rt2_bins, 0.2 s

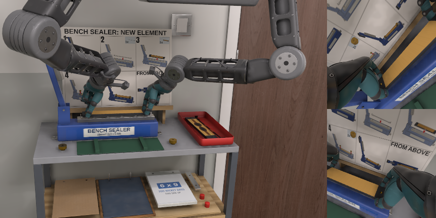R 265 74 95, 1 36 -93, 100 0 1, 23, tips 15 21 124, 16 73 126, 6 45 62, -10 42 56. L 264 285 94, 2 36 -93, -100 -1 -2, 23, tips 15 -21 124, 16 -73 126, 6 -45 62, -11 -43 55. Base. Camera -1015 331 504, 93 -23 -29, -23 -97 4

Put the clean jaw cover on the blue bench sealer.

0 128 128 126 128 128 128 235 128 128 128 128 128 128 128 128 128 128 128 128 128 128 127 128 128 128 236 128 128 128 128 128 128 128 128 128 128 128 128 128 128 128
